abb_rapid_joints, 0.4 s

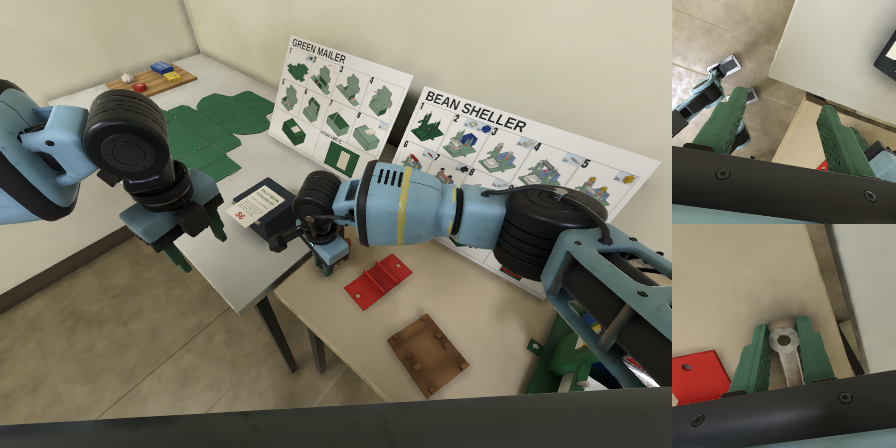R joints 96 8 -93 78 -106 82 -53, 495 7 812, 0 0 -100, 82 57 0, 23. L joints 117 47 -94 116 92 -89 -57, 440 200 972, 0 1 -100, 81 -59 -1, 61. Torso joints 439. Base. Head -3 50. Camera 172 -4 1345, 64 -3 -77, -5 -100 0
T_ROB_R: MoveAbsJ [95.7,8.2,-92.8,78.2,-105.8,81.8,-53.2], vmax, fine, tool0;
T_ROB_R: g_MoveTo 23.3;
T_ROB_L: MoveAbsJ [117.1,46.8,-93.9,116.1,92.1,-88.5,-57.2], vmax, fine, tool0;
T_ROB_L: g_MoveTo 61.4;
Set_torso [438.7];
Set_base [0.0,0.0,0.0];
Set_head [-2.8,50.4];

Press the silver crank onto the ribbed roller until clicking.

T_ROB_R: MoveAbsJ [96.7,9.8,-91.0,80.1,-103.9,82.7,-52.6], vmax, fine, tool0;
T_ROB_R: g_MoveTo 0.0;
T_ROB_L: MoveAbsJ [117.1,46.8,-93.9,116.1,92.1,-88.5,-57.1], vmax, fine, tool0;
Set_base [0.1,-0.1,0.0];
